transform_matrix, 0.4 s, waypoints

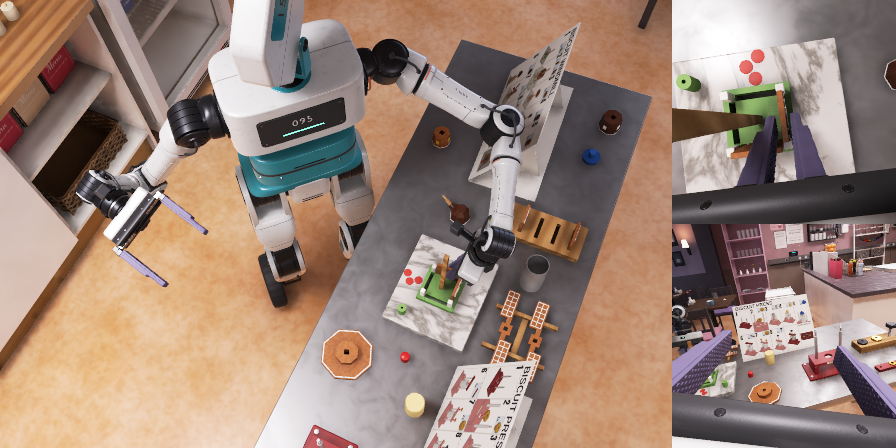R 349 -340 395, 82 56 -16, 51 -82 -27, 128. L 461 260 80, -25 -23 -94, -70 71 1, 17. Base. Camera 1089 -139 1725, -46 9 -88, 32 95 -7
right matrix: 0.277 0.507 0.816 0.349 -0.136 -0.820 0.556 -0.340 0.951 -0.265 -0.158 0.395; gripper: 0.128
left matrix: -0.665 -0.704 -0.248 0.461 -0.665 0.710 -0.233 0.260 0.341 0.010 -0.940 0.080; gripper: 0.017
base: 0.000 0.000 0.000

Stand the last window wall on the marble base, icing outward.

left matrix: -0.665 -0.705 -0.248 0.461 -0.664 0.709 -0.235 0.260 0.342 0.008 -0.940 0.090
